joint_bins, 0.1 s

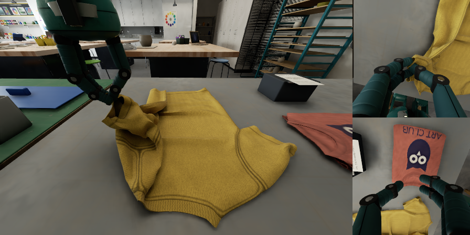R joints 83 94 -64 110 102 -89 -153, 418 -380 149, -9 -2 -100, -98 -16 9, 30, tips 0 -24 146, 12 24 147, -12 23 146. L joints 115 61 -97 121 -83 70 5, 400 127 106, 0 1 -100, 25 -97 -1, 0, tips 0 4 145, 12 -5 148, -12 -1 145. Torso joints 442. Base. Head 0 35. Camera 193 0 198, 82 0 -57, 0 -100 0

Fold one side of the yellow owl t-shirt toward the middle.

128 128 128 128 128 128 128 61 128 128 128 128 128 128 128 128 128 128 128 127 128 127 129 126 0 128 128 128 128 128 128 128 128 128 128 128 128 128 128 128
